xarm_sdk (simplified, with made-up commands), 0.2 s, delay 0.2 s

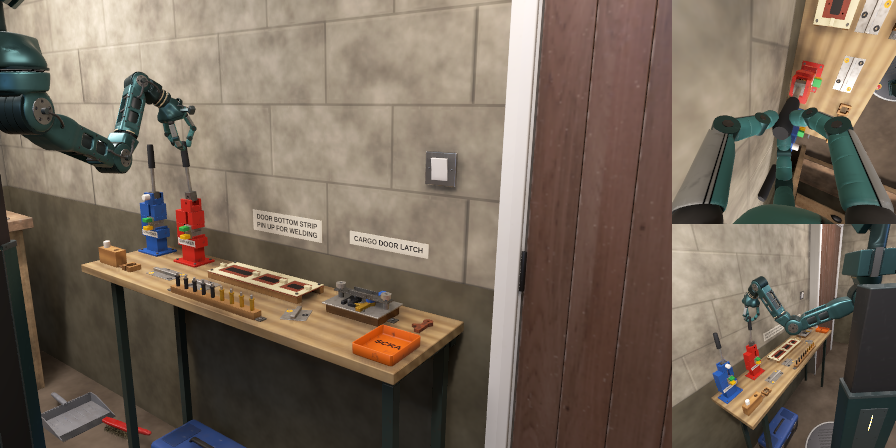R 248 569 417, 17 28 -95, -78 -55 -30, 17, tips 0 -16 151, 14 8 151, -15 9 152. Base. Camera 907 -1239 577, -8 97 -23, 100 8 -1
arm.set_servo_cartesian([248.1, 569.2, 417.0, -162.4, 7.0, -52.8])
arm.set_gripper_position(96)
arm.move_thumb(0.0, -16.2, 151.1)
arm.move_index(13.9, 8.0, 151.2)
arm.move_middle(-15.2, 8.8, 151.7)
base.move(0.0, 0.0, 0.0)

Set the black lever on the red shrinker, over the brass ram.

arm.set_servo_cartesian([256.8, 582.1, 414.6, -166.1, 5.6, -53.3])
arm.set_gripper_position(11)
arm.move_thumb(-1.0, 6.7, 137.3)
arm.move_index(-15.1, -7.0, 130.2)
arm.move_middle(14.8, -10.2, 127.7)
base.move(0.2, 0.0, 0.0)
